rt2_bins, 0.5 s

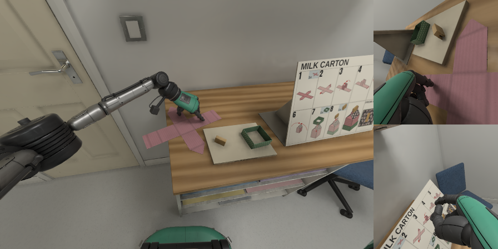R 399 -470 363, 73 13 -67, 19 -98 2, 0, tips 32 78 95, 29 110 121, 5 40 64, -10 38 59, -22 37 55. L 579 -36 15, 30 -14 -94, 35 94 -2, 67, tips 15 8 123, 15 -104 124, 6 -44 75, -10 -40 66, -21 -39 60. Base. Head -2 41. Camera 139 -3 450, 67 -2 -74, -3 -100 0

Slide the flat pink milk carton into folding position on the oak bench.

0 128 129 128 128 128 128 255 128 128 128 128 128 128 128 128 128 128 128 128 128 128 128 128 128 139 128 128 128 68 126 131 128 128 128 128 128 128 128 128 128 128 128 128 128 128 128 128 128 128
